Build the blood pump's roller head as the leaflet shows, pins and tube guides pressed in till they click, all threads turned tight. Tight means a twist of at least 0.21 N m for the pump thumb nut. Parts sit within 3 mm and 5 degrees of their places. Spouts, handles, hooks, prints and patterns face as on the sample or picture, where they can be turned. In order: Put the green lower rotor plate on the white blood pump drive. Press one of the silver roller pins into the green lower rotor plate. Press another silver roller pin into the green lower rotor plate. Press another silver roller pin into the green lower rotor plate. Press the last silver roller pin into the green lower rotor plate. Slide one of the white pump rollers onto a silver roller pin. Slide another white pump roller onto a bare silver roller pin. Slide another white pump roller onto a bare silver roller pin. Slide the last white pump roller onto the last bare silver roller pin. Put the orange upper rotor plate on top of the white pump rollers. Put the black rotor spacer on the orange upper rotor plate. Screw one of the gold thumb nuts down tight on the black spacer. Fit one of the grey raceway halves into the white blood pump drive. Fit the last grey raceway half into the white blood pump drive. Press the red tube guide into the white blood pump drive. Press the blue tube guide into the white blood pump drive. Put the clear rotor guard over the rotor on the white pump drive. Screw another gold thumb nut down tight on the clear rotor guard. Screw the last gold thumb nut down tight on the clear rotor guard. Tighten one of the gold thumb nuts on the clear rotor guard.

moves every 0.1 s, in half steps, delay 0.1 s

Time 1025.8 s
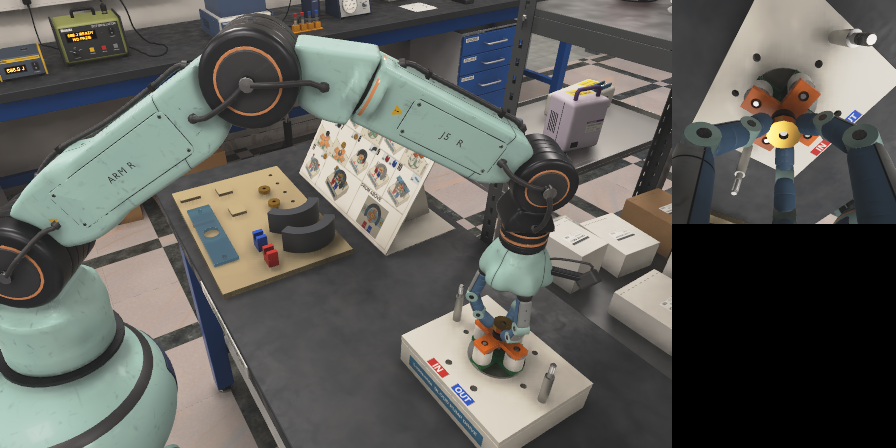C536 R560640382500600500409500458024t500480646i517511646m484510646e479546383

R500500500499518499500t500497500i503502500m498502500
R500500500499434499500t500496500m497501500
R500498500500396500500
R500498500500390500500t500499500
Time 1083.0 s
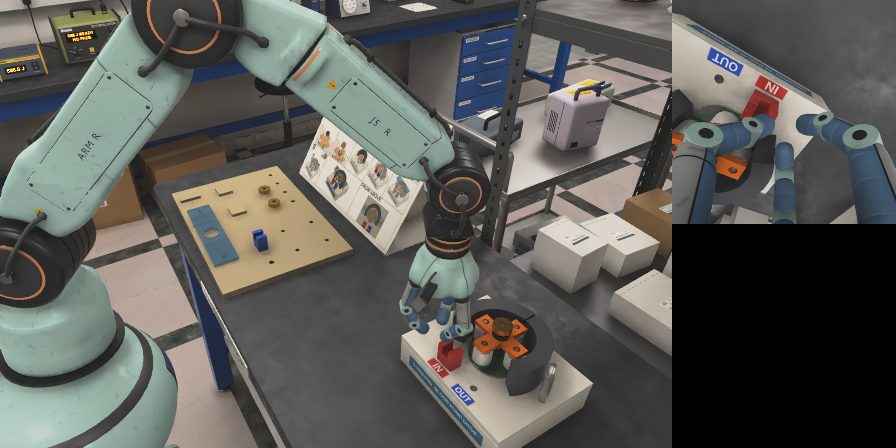C536 R532643388500600499449501586023t500482646i517512646m483510646e463528387

R426502576501502501500t500495501i503500500m497501500
R425506578
R426510576i503501500
R424510576
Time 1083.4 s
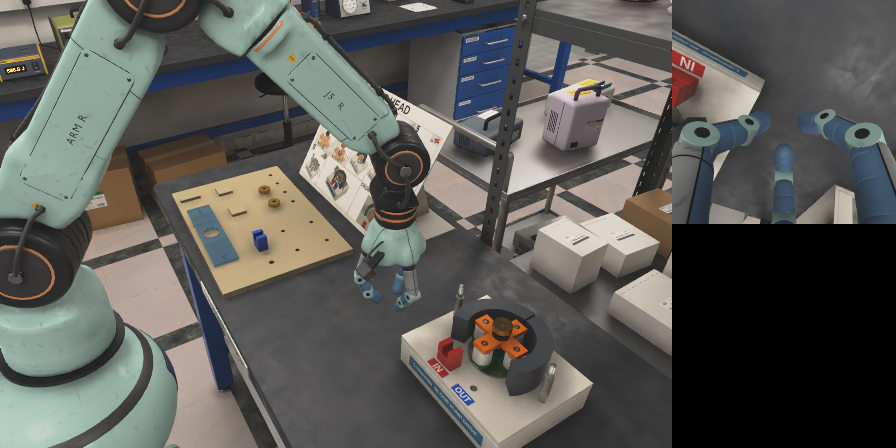C536 R516644405500600499450501586029t500477647i519511646m481511646e454522394

R425510575
R426510576500502500500
R425510578
R426508576
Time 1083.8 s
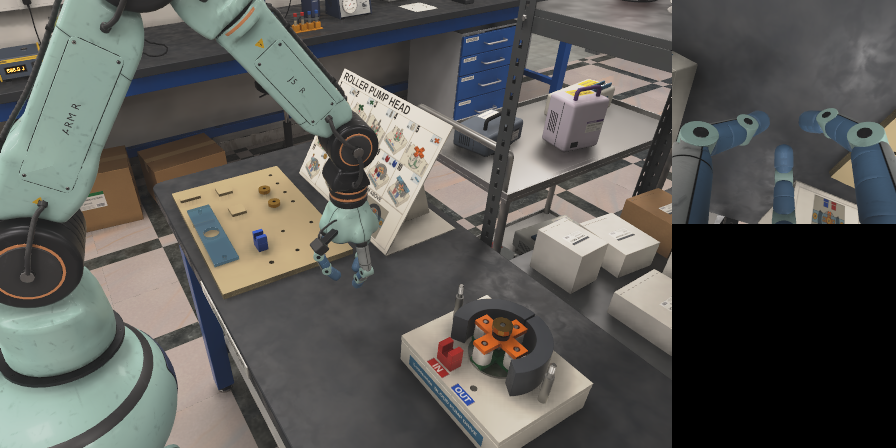C536 R500646422501600499451501587030t500477647i520512646m480511646e446519401

R425510578
R426510576501502501500
R426510576
R426510576
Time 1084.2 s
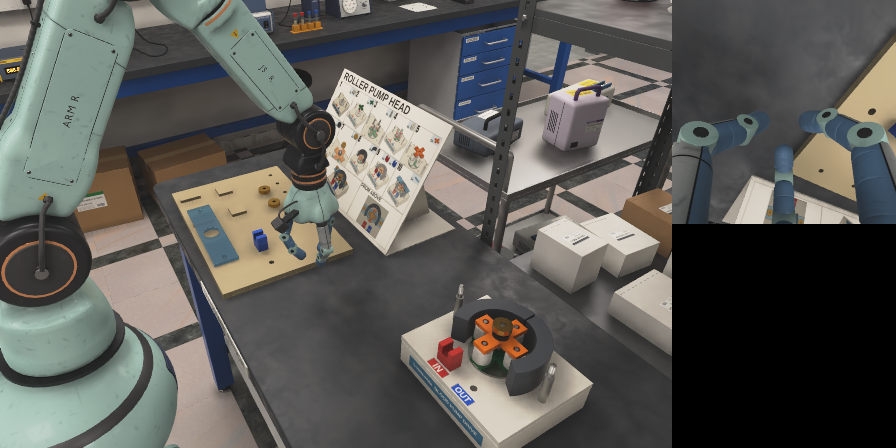C536 R483648439501600499451501587030t500477647i520512646m480511646e439518407

R426512576
R425512578
R428514575501502501500
R431516572
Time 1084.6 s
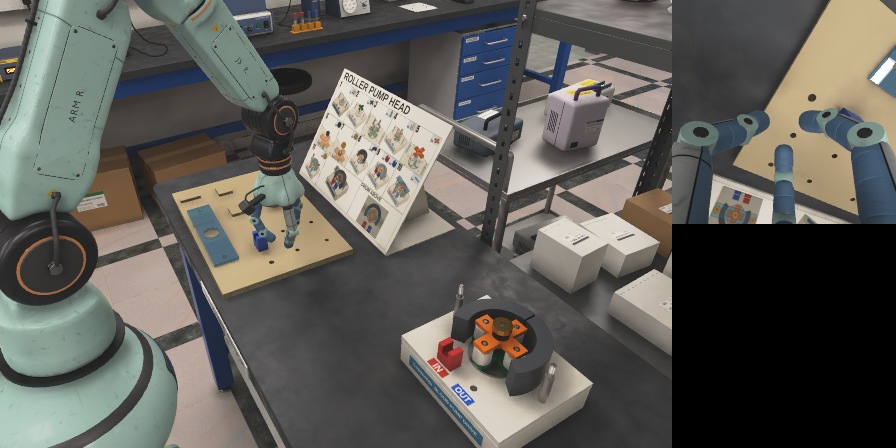C536 R467651455501600499452501588030t500477647i520512646m480511646e434520415

R439520563
R455524546
R473520529
R489510512
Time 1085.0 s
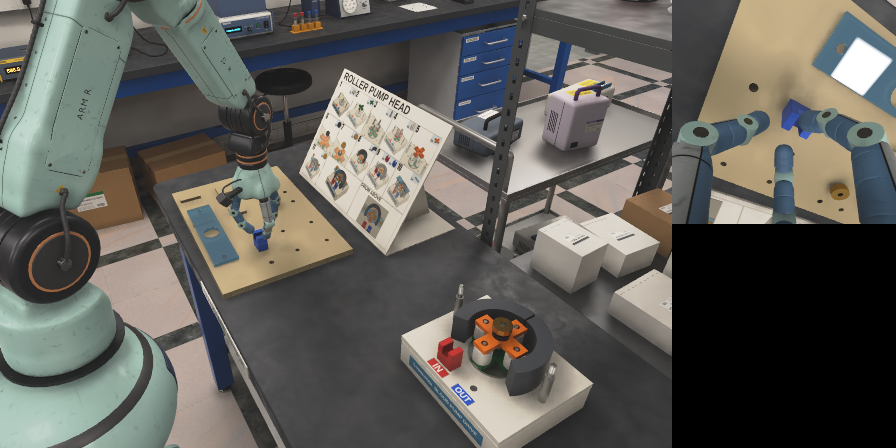C536 R457656466500600499452501588030t500477647i520512646m480511646e432523423

hold
hold
hold
R500512500
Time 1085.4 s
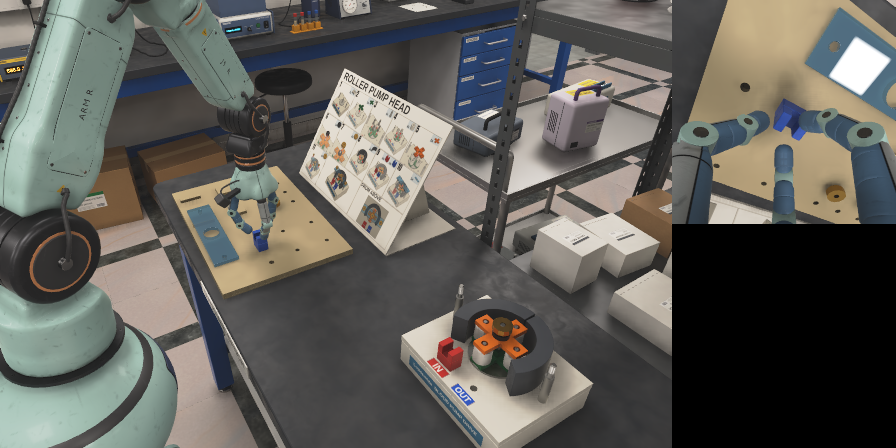C536 R456656466500600499452501588030t500477647i520512646m480511646e432523423

R500522500501502501500t500505500i496498500m504498500
R501526501
R503522500t500505500i496498500
R500512500t500505500i496497500m504498500
